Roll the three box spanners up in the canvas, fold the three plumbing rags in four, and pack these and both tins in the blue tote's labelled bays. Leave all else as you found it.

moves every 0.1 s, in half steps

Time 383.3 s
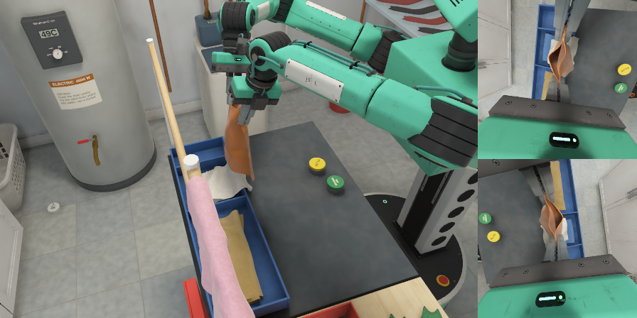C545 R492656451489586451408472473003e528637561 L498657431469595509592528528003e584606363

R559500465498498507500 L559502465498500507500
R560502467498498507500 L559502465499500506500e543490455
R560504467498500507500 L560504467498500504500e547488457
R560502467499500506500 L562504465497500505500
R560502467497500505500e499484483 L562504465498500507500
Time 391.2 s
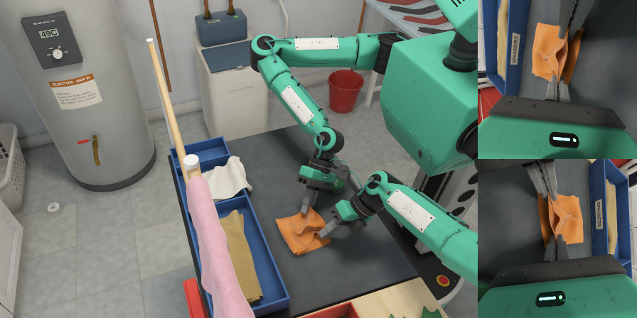C545 R540726413469572438428440466003e517663527 L549727393438578491572561534004e608647317

R505496503507504497506 L505496503502500493506
R508496504510506497510 L507496505504500492500
R509496505512506493500 L509496505504500489503
R512494506515506490512 L512496506506500485507
R513492507518506488500 L513494507509500482500
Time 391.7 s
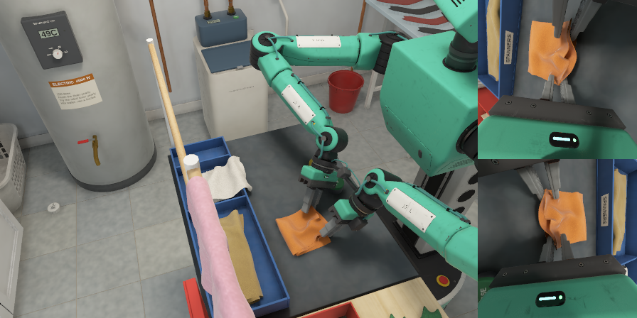C545 R542725413471581449422448464015e517658522 L551726394447584494578551536015e610645317

R516492507520506484500 L518492509509500480500
R518490509520506484500 L519488511509500480500
R519486511520506484500 L519484511509500480500
R522480511520506484500 L520482509510500477500
R519468511516504487504e507468487 L516470510507502484504e513474503
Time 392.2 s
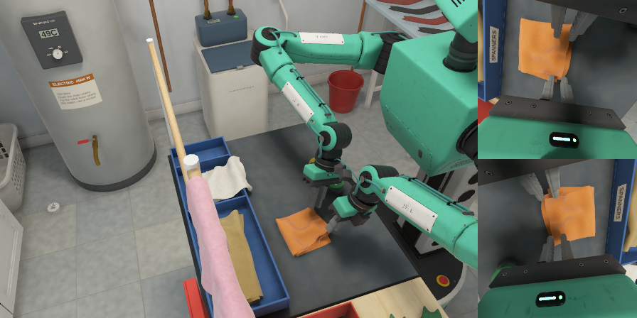C545 R547721416481592466414468461015e518651516 L555723396464593502586532540015e613640317

R512458511507504497500 L510458512e511470504
R506446513501504504504 L504448512498504504506e509470508
R500442516498504510500 L498444514495506509500
R489450522496506514500 L488448520493504513500
R477462532494506515500 L475462530493504513500
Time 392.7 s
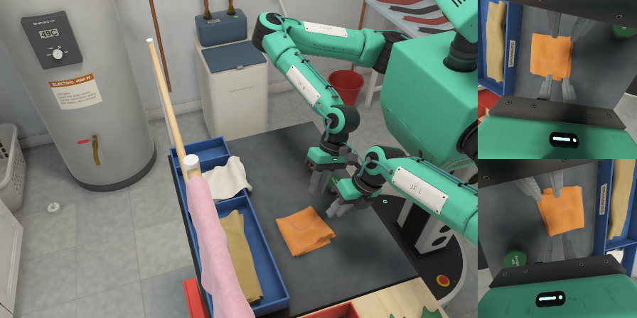C545 R546709420473590467415462464022e520641518 L554710400458591501585539536022e615632319

R466474540494504515504 L468476536493504513504
R462484546494504515500 L463482540493504513500
R464488547494504515500 L464486542493502513500
R465488546496504514500 L466488540493502513500
R464488547496506514504e507494553 L466488540493502513504e447482546
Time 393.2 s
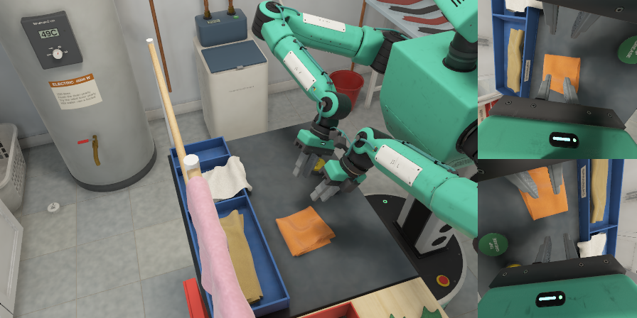C545 R536705431461584464419449470030e521638533 L544706410448585496581551531030e601627328

R462490546496506514500e508494555 L464488542493502513500e448482547
R462490546496504514500 L464488542491504515500e451486547
R464490547496504514500 L464488542493504513500e454492545
R464488547494504515504 L466488540493502513504e455492546
R462488546494504515500 L466488540493502513500e456494548
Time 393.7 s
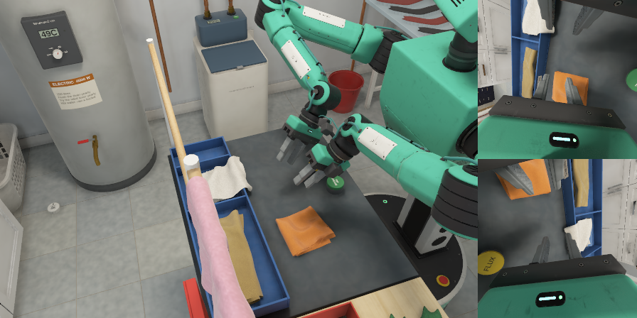C545 R525702444448576461426438476034e523638548 L534703421438578492574562525034e589623341

R462494546497506515500 L463492540493502513500e458498547
R460500543500506516500 L460498537494502515500e458504547
R460508540500506516500 L462506533494500515500e456510548
R459514538501506517500 L461512531494498515500e456514548
R459518538501508517500 L461516531494498515500e458518550
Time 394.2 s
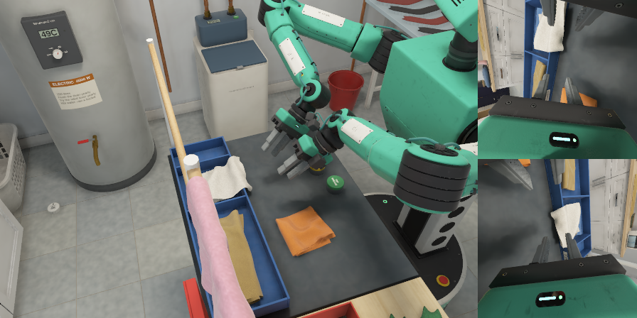C545 R514704455436568464434427480034e526641560 L523705430428568487566573520034e577624355

R459518538503508516500 L463518530494500515500
R460518537503508516503 L463516530494498515503
R460518537501508517500 L463516530494498515500
R465514530501506514500 L469514525494498512500
R476510522502504512500 L480510516496500508500
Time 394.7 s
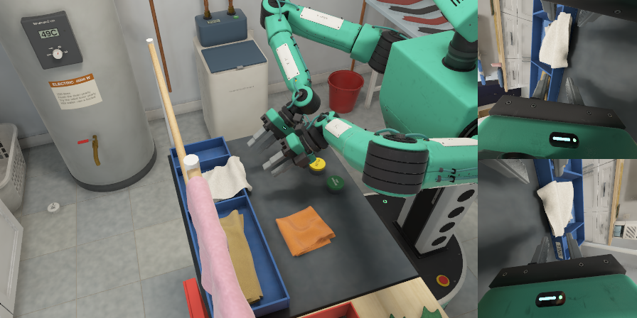C545 R503709464425559469443419483037e528648567 L513709438421559483556581517037e568629367

R489502512 L491504508499500506500
hold
R502498499
hold
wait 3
R505498496 L502498496
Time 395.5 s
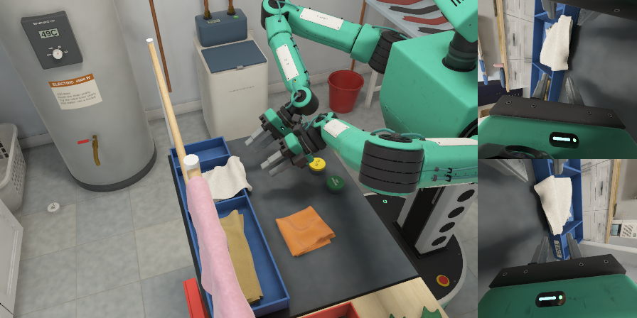C545 R502709465424557470445418483037e528649568 L512710438420557483555582517037e566630369

hold
hold
R502498499
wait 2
R500502497
R497506497501502502504
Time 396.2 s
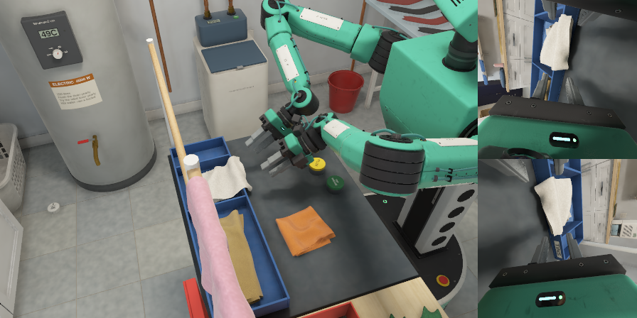C545 R502710464424557470445418483037e528649567 L512710438420557483555582517037e566630369

R496508498
R496508498
R496508498
R497508497
R497508497
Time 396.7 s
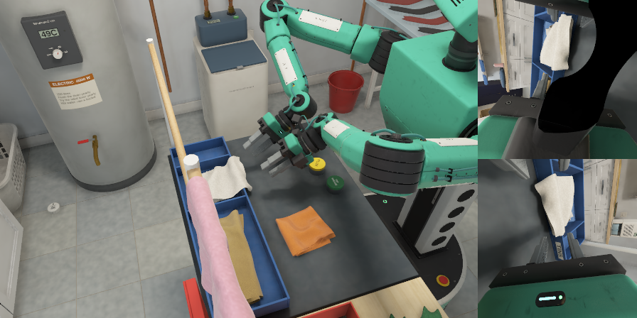C545 R501712464423557471445418483041e527651566 L512710438420557483555582517037e566630369

R497508497500500500503
R496508498e498498491
R496508498503502500500e495498491
R497506497e494504489
R497508497e495506491
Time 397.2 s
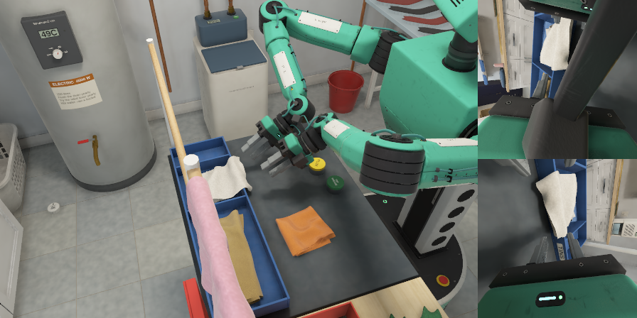C545 R499715463423558472445418483041e526651564 L512710438420557483555582517037e567630369

R496508498
R496510498
R496506498
R495506497
R495506497500502500500
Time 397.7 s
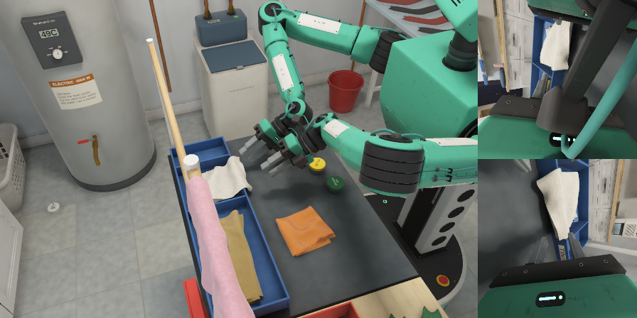C545 R497718463423558472445418483044e525653564 L512710438420557483555582517037e566630369

R493506498500502500503
R493504498
R495504497501500502500
R493504495
R492504496
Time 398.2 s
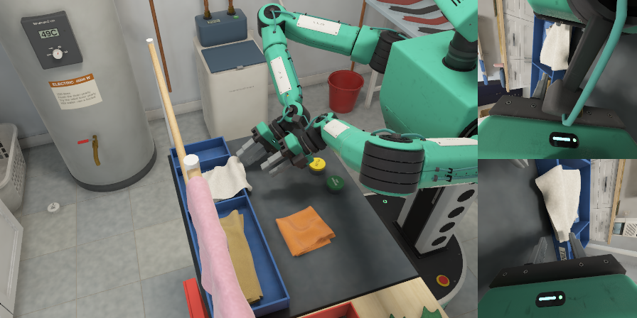C545 R495720462423557473445418483047e525654562 L512710438420557483555582517037e566630369

R492502496
R492500496
R491500495
R492500496
R492500496
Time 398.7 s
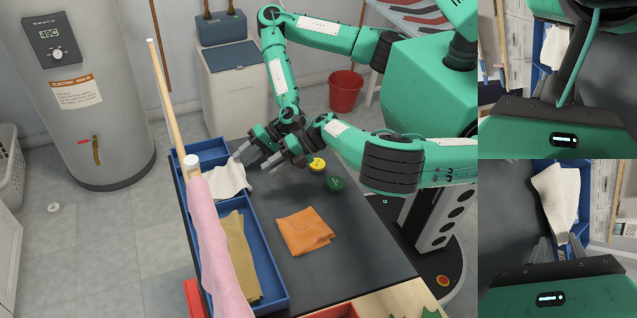C545 R492720461423557473445418483047e524654562 L512710438420557483555582517037e566630369

R492500496
R492500496
R492500496
R491500495
R491500495
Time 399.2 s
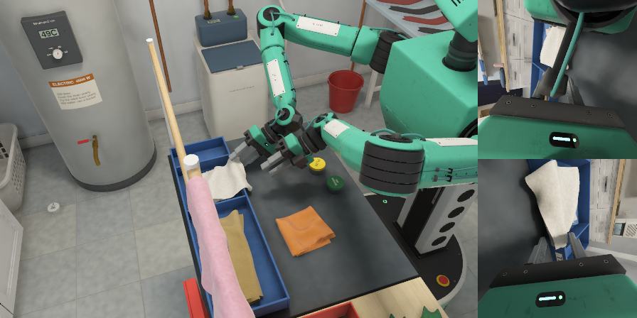C545 R489721460423557473445418483047e524655561 L512710438420557483555582517037e566630369

R492500496
R492500496
R492500496e498496491
R493500498
hold
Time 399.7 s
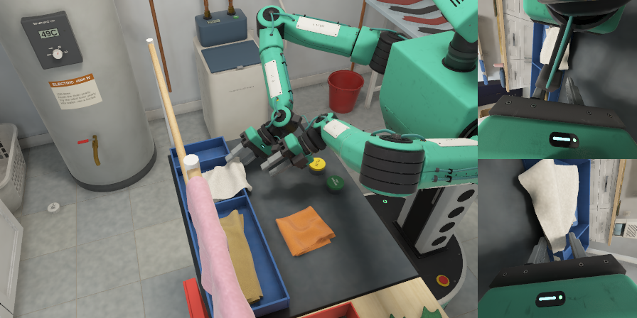C545 R486722460423557473445418483047e524654560 L512710438420557483555582517037e567630369

R502496499
hold
R503496497500500500495
hold
R503494497500500500488
R504492499
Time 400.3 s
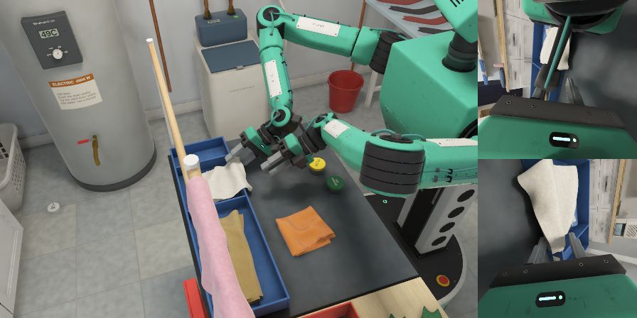C545 R486721460423558473445418483047e524654560 L512710438420557483555582517037e567630369

R506490501500500500480
R506488501
R504488499500500500492
R504490499
R506492501500500500493
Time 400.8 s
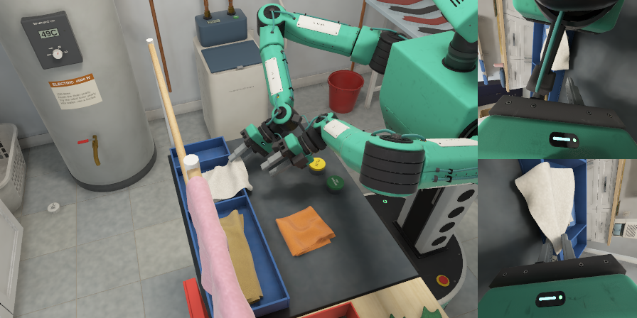C545 R487719460423558473445418483019e524653561 L512710438420557483555582517037e567630369

R506492501
R506492501501500502493
R507492499
R507492499500500500494
R506494501500500500494
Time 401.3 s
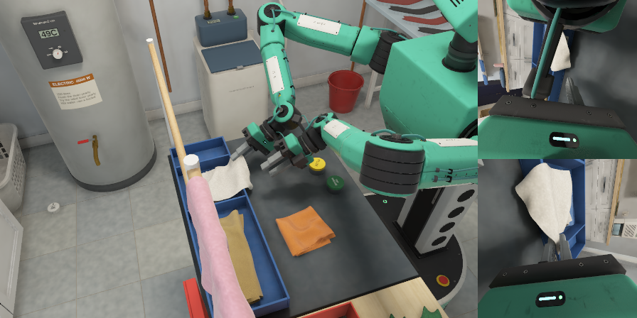C545 R488717460423557473445418483010e524652561 L512710438420557483555582517037e567630369

R506496501500500500495
hold
R503496500
hold
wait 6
R502492499
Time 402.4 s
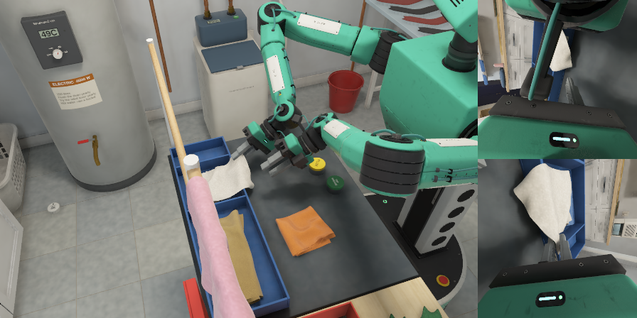C545 R489717460423557473445418483010e525652562 L512710438420557483555582517037e567630369

R500484500
R500472503
R500464503497498500500
R500458503497496500500e511476517
R498458501
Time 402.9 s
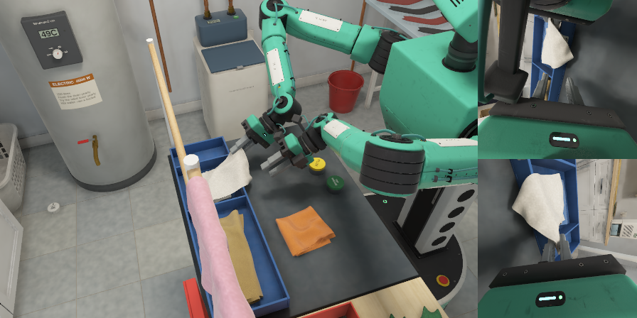C545 R488710461423557471445418483010e527648565 L512710438420557483555582517037e567630369

R498468501499498498500
R500480500
R501490502
hold
hold
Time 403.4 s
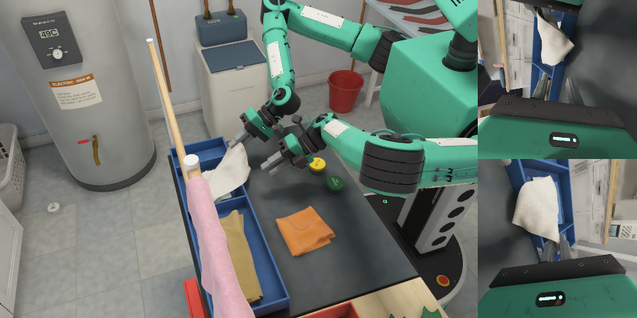C545 R488705461424558470445418483010e528646567 L512710438420557483555582517037e566630369

R503498497
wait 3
R500494497499500498500 L502498499503498500500
R499492496499498496500 L503496500507494502500
R496486495499496493500 L501496502513490507500
R495482494500496490500 L503496503518486509500
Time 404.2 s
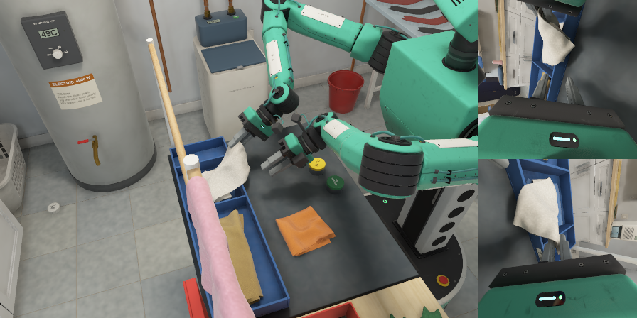C545 R487704461426560469443420483010e528645567 L512709438419556483552582523037e566632368

R494480492500496487500 L500494503520484509500e494518502
R495480491500496487500 L501494504520482509500
R494480492500496487500 L501496504520482509500
R494480492499496486500 L500496503522484511500
R494480492500496487500 L500494503522484511500
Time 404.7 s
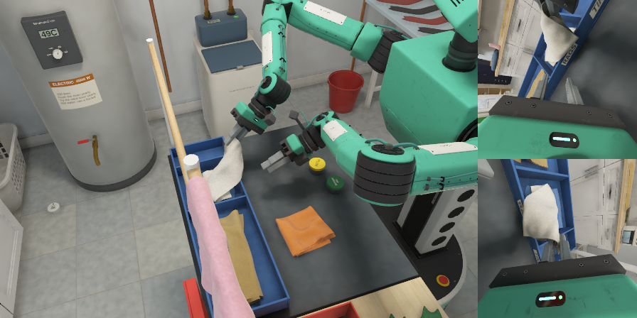C545 R485699459435568466434428481010e530640568 L512709440417553480540580546037e564637368

R495478491498496488500e503480495 L501494502520484509500
R495478491498496488500 L503494503520484509500
R495478491500496487500 L503496503520484509500
R495480491500496487500 L501496504520484509500
R495480491500496487500 L500496503520484509500
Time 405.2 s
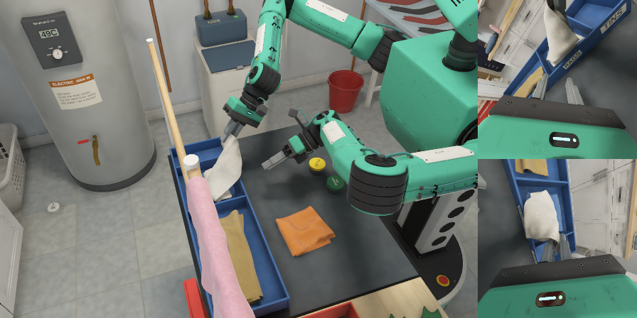C545 R483694457445575463427435478010e531636567 L511708441416550477525572565037e562643368

R495480491500496487500 L501494502522482511500e494520502
R495480491498496488500 L503496503520484509500
R498484494498496491500 L503496503516488507500
R499488496498498494500 L501496502509492505500
hold
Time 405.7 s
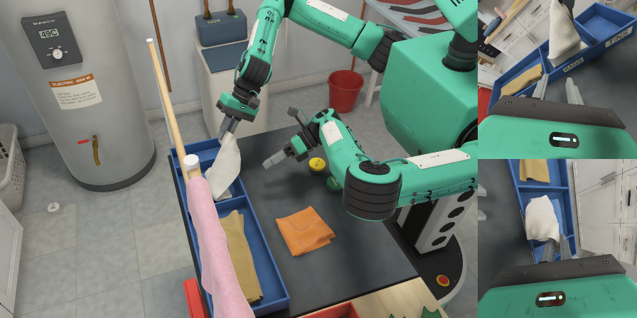C545 R481690455453579461422442477010e531635566 L511707441416547474510562578037e561648369

hold
hold
hold
hold
hold
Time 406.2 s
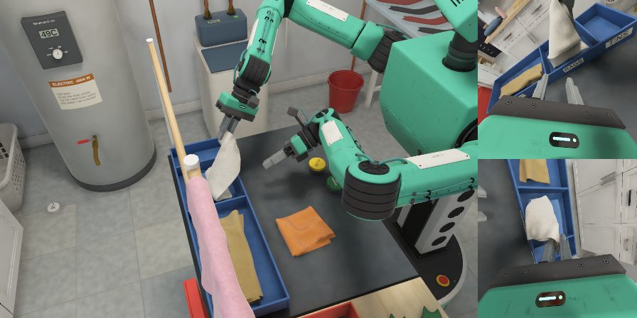C545 R481690455454579460422442477010e531635566 L511707442416547474510562578037e561648370

hold
hold
hold
hold
hold
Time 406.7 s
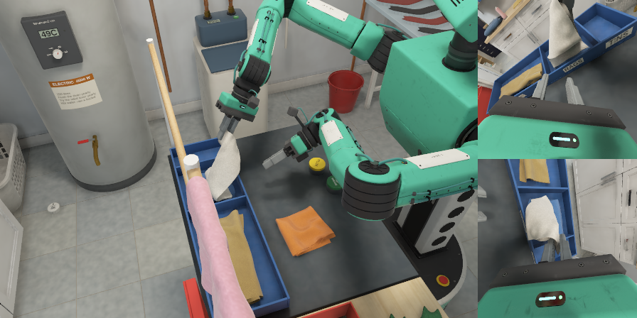C545 R481690455454579460422442477010e531635566 L511707442416547474510562578037e561648370

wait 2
R503498495500502497500
R505498491499506496500
R509500482497514493500
R511500476496518488500
R510500471494520487500e488490463
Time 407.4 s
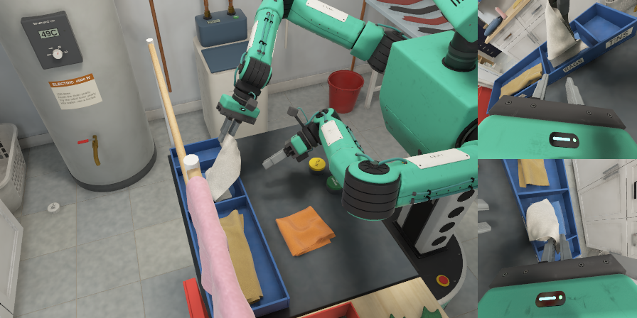C545 R482691452455581463417447485010e529634562 L511707442416547474510562578037e561648370

R510500471494522487500
R513500472494522487500
R513500472494520487500
R511498473493520488500
R511500473494520489500
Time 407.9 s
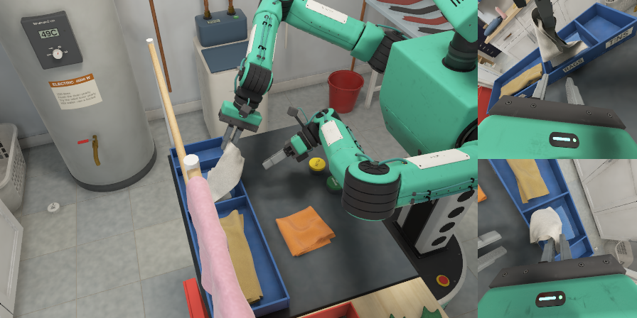C545 R485691445459585466409458505010e527633553 L511707442416547474510562578037e561648370

R509500480495516491500
R507500487498510494500
hold
hold
hold
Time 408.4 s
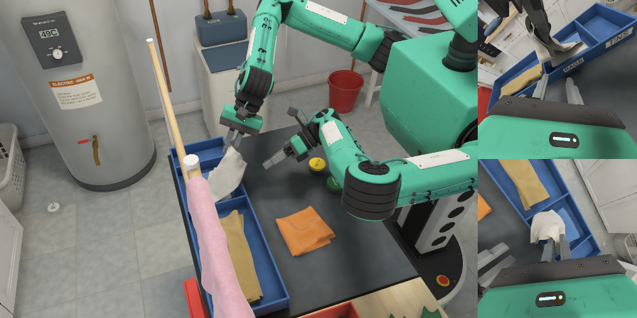C545 R486692442460586468408462513010e526632550 L511707442416547474510562578037e561648370

hold
hold
L500498500503496503500
L497496500507492505500
L496494501512486511500
L491492502514480517500
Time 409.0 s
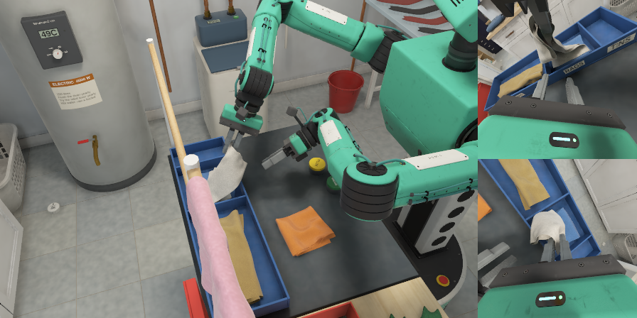C545 R486692442460586468408462513010e526632550 L510707442415545471503558581037e560650371

L490490503515476519500
L490490503515476519500e488518530
L490490503515476519500
L491492502517476517497
L490492500517474517500
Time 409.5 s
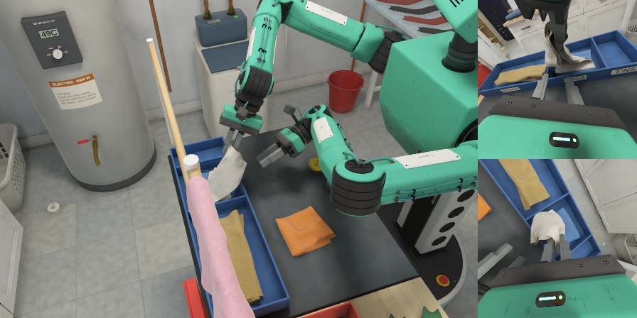C545 R486692442460586468408462513010e526633550 L507705443416536458476544586034e557656378

L491492502515474519500
L493492503515476519500e491508533
L493492503515478519500e493488536
Re499500496 L493492501515476519500e494490533
L492494499515476516500e495484538
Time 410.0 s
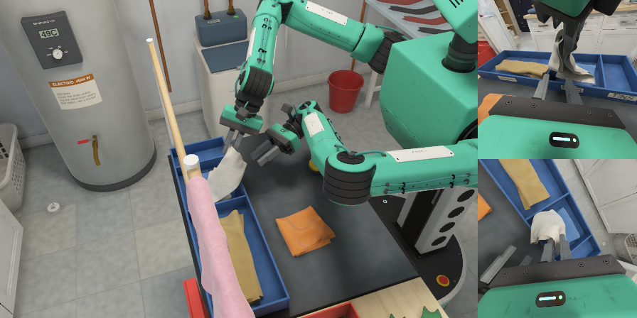C545 R486692442460586468408463513010e526633550 L504703443422528444450526583034e555658387

L490494498515476516500e497464541
L491496495513480516500e499466537
L484500490508488509500e502468524
L476504483e503470510
L475506479e503482497
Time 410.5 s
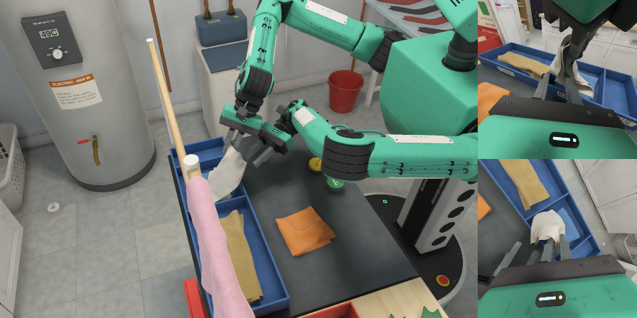C545 R486691442460586468408462513010e526632550 L499703441428526436437512576034e555649395

R503498497 L477506478e502494490
L483506483
L491502489
hold
L500498497
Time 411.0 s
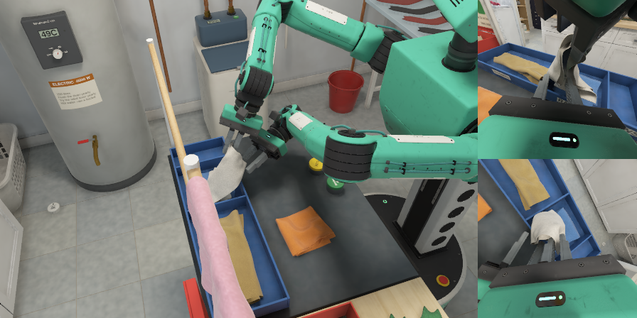C545 R486691442460586468408462513010e526632550 L495705438428526436437513576034e555648393

L502498499
hold
L503498497501500502466
L503498495
L504498492
hold
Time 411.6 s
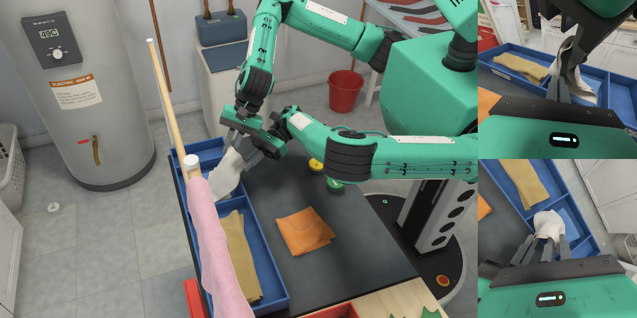C545 R486692442460586468408462513010e526632550 L495705437428526436437512577003e555648392

hold
hold
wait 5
R500496500499500498500 L502498499497502497500
R498496501499498498500 L500496497493508495500
R495496507497496497500 L499496496489516493500
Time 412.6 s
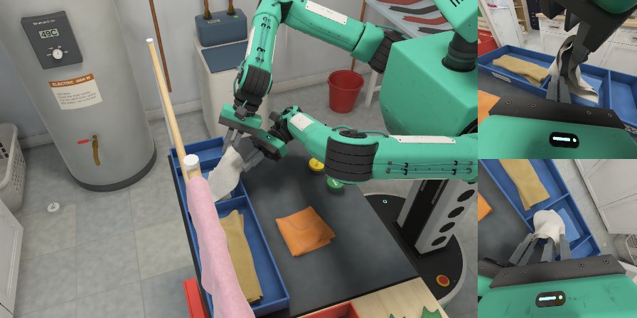C545 R485691442462586467408463512010e526632550 L495704437426526438440516579003e555647391

R492494509499496496500 L499494493484522490500
R490494510498496494500 L498494491483526488500
R492494509498494494500 L497494493483526488500e512464480
R492494509496494495500 L497494493482526487500e512466480
R490494510496494495500 L498494494482526487500e512472477
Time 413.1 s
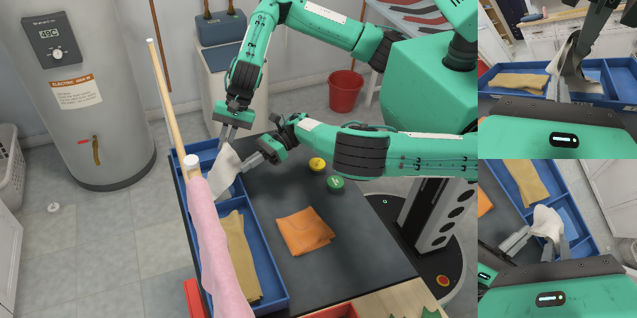C545 R482690445468587463406468509010e526635554 L493703435416526453463535586003e558639386

R489494509498494494500 L499494493483526488500
R491494508498494494500 L498494494483526488500
R491492508497496497500 L498494494482526487500
R490494510497496497500 L498494494482526487500e518468481
R490492510498496494500 L498496494482526487500
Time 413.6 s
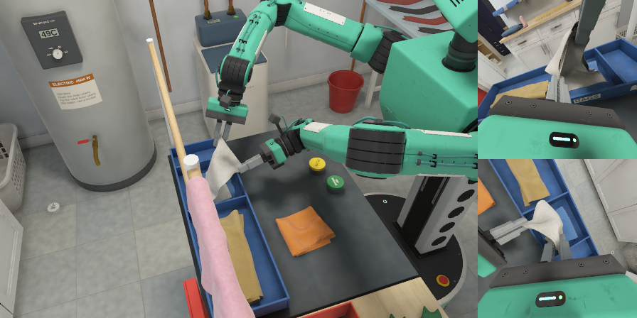C545 R479689448474588460404473504010e526638557 L492702434410530469489553584003e562631380

R490492510498494494500 L498494494482526487500
R491494508499494498500 L498492494480524488500
R494496505500494503500 L497490493478522489500e517470489
R493496503502494506500 L494488492476520489500e517466496
R493496503502494509500 L492486493476520489500
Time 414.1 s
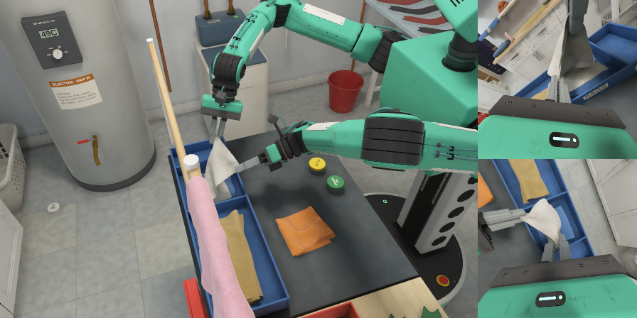C545 R476688450475588459404472499009e526639558 L490700432408535481512569571003e567622376

R493496503502494509500 L491486495476520489500e515484483
R494496505502492509500 L489486493476520489500e511494476
R494498502505492509500 L489486493476520489500e512492480
R494498502505494509500 L489484493476520489500e512492480
R494496502502494509500 L489484493474520487500e511496478
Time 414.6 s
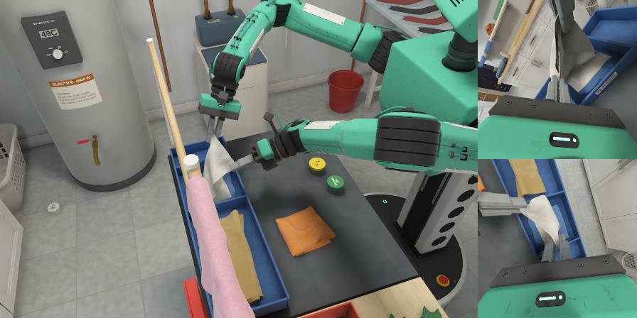C545 R473688451471587459407465492009e526639559 L487697431410542489532581550003e571618372

R494496502502492509500 L491484495473520489500e511490486
R494498502502492509500 L491486495474520490500e511490488
R494498502502494509500 L491486495476520489500e510494487
R494498502502494509500 L491486495476520489500e511490491
R493498501503494510500 L489484493477518488500e508492494
